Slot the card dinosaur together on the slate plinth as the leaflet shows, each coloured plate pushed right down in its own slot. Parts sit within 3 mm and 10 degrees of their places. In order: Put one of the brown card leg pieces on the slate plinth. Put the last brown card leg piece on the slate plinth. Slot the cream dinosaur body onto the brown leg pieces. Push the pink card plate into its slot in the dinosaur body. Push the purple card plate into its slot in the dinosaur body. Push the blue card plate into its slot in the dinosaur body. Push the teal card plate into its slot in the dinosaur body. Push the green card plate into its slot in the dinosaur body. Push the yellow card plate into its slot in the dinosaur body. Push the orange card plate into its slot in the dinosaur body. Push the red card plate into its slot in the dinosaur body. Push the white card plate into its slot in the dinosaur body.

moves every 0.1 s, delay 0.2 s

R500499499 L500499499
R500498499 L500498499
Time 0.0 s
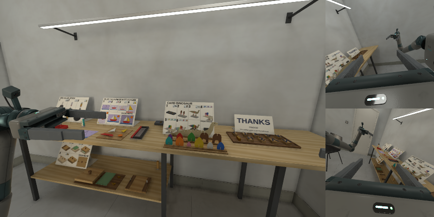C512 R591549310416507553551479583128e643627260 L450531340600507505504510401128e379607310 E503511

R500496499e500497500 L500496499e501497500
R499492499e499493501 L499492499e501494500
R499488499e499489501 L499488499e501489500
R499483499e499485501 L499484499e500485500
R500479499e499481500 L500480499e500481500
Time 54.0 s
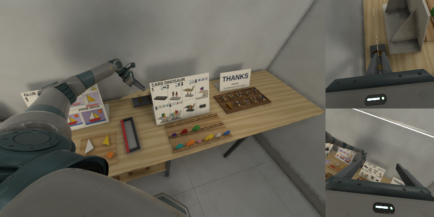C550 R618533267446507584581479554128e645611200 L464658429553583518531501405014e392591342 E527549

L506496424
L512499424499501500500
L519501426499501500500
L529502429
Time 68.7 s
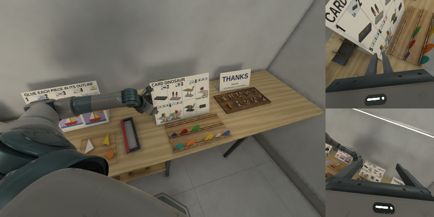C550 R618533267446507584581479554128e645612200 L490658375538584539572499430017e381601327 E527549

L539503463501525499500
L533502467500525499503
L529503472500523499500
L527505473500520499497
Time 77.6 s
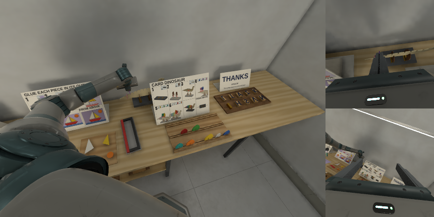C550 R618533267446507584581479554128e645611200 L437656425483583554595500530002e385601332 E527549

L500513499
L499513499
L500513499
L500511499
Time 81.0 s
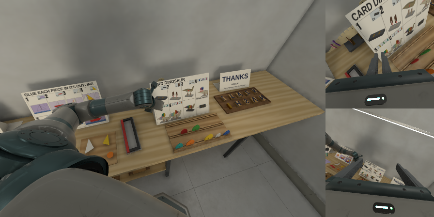C550 R618533267446507584581479554128e645612200 L492649376516583553595501470012e399613333 E527549

L570504469500519500497
L571504473500519500500e555513511
L573505478500519499500
L573505482500519499500
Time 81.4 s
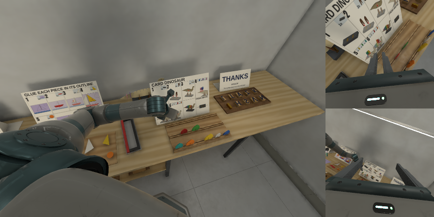C550 R618533267446507584581479554128e645612200 L514651364527583549587501451014e415621335 E527549

L574506487499519499500
L574507490499519499500
L574507493500519499504
L574507495500518499500
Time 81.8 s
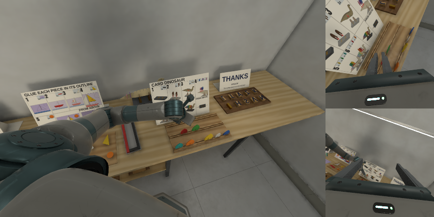C550 R618533267446507584581479554128e644612200 L537653358537583542575501434015e432624338 E527549

L574507495500518499500
L573507495500518499500
L573507495500519499500
L573507495500519499500
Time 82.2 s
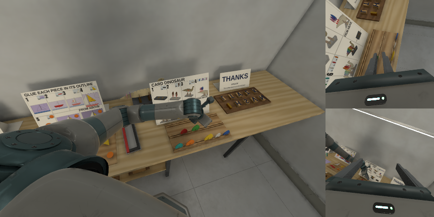C550 R618533267446507584581479554128e644612200 L562656357544583534560500420019e450623340 E527549

L569507496500519499500
L562508496500519499500
L553510497500516499503
L543515497
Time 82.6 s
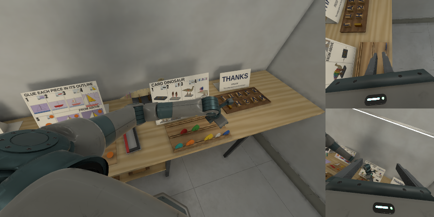C550 R617533267446507584581479554128e644612200 L585658355550583523542500409019e468619341 E527549

L530517499
L516517499
L505513500
L500509500
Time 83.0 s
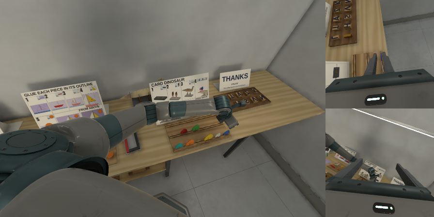C550 R617533267446507584581479554128e644611200 L601663354553583516529500404022e480616339 E527549

L498505500
L498503500
hold
hold
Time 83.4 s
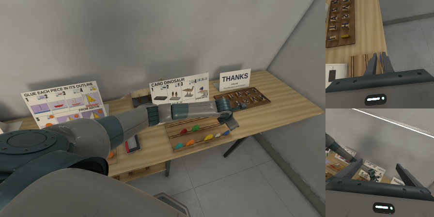C550 R617533267446507584581479554128e644611200 L603667354554583516529500404022e482618338 E527549

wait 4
L498498500
hold
hold
L498510499
L498521499
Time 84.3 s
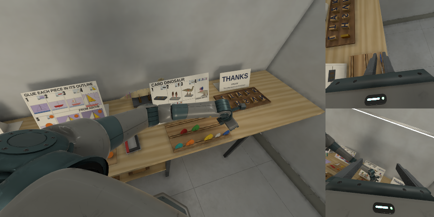C550 R617533267446507584581479554128e644611200 L603667354554583516529500404022e481618338 E527549

L498531499
L499531500501501500500
L498526500
L498519500
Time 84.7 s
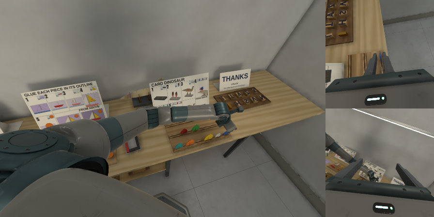C550 R617533267446507584581479554128e644611200 L603674354554583516529500404022e481620336 E527549

L498510500
hold
L499501499
hold
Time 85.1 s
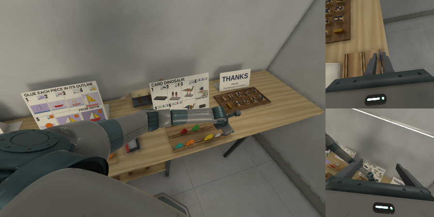C550 R617533267446507584581479554128e644611200 L602680355554583516528501404022e481622334 E527549

L499499499500500500478
hold
hold
hold
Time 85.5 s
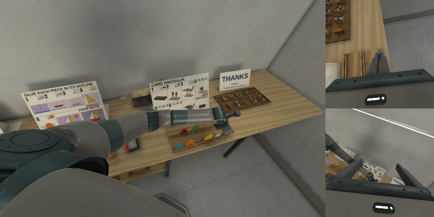C550 R617533267446507584581479554128e644611200 L602680354554583516528501404002e481622334 E527549

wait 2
L498485500
L496471500
L488454501
L477447503500499500500
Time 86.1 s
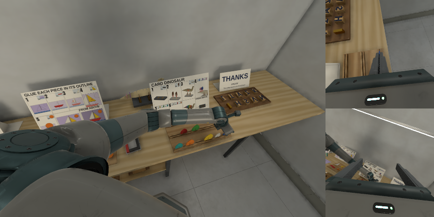C550 R617533267446507584581479554128e644611200 L602679354554583516528501404002e481622334 E527549

L465452505500494500500
L456464507499489500500
L446475509499484500500
L438483511499481500500
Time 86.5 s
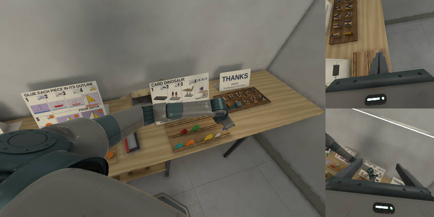C550 R617533267446507584581479554128e644612200 L595663355553583518531501405002e476618340 E527549

L431487513500480500500
L427489513500480500500
L425489513500480500500
L424489513500480501500
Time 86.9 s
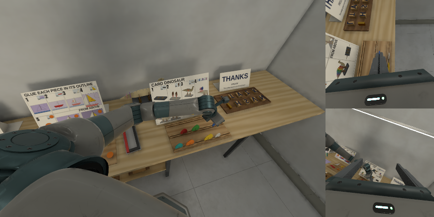C550 R617533267446507584581479554128e644612200 L576658359549582528549500413002e462620342 E527549

L424490513500481501500
L423490513500481501500e447498499
L423490513500481501500
L423489512500480500500
